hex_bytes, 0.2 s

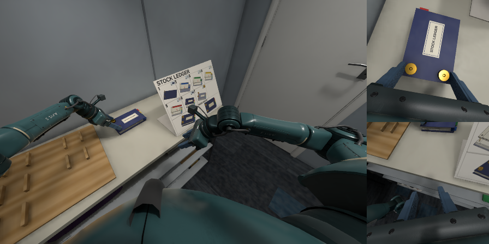R 2 400 298, -61 77 20, 31 0 95, 44. L -378 478 475, 34 87 35, 71 0 -70, 96. Base. Camera 521, 0 70 71, 100 0 0

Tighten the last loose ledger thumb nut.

8008008008008008009958467A18218048007F7280800800800
